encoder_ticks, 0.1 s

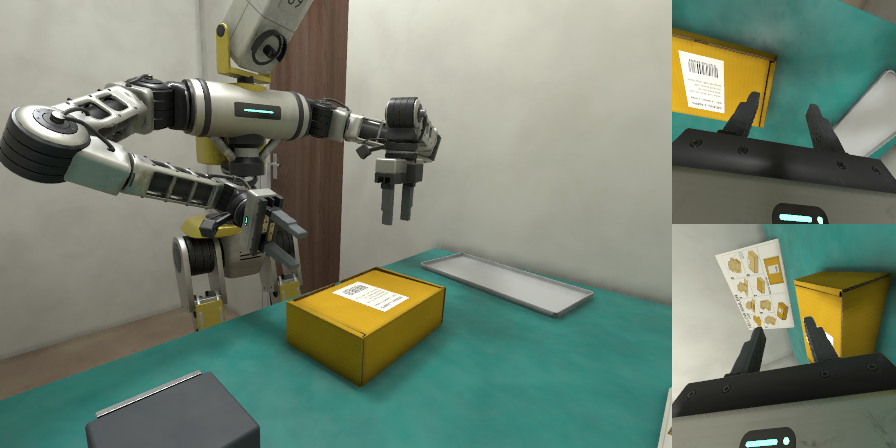R joints 71 39 -117 132 -20 -87 16, 425 -88 963, 93 18 -31, -31 -6 -95, 50. L joints 72 42 -69 109 80 -102 74, 417 166 990, 0 0 -100, -19 98 0, 60. Torso joints 454. Base. Camera 906 -374 1129, -77 60 -22, 61 79 3
2859,2488,716,3554,1816,1058,2235,50,2865,2531,1262,3292,2956,885,2891,60,454,0,0,2048

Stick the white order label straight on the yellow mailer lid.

2859,2489,716,3554,1816,1059,2235,50,2859,2567,1271,3308,2965,883,2871,60,454,0,0,2048
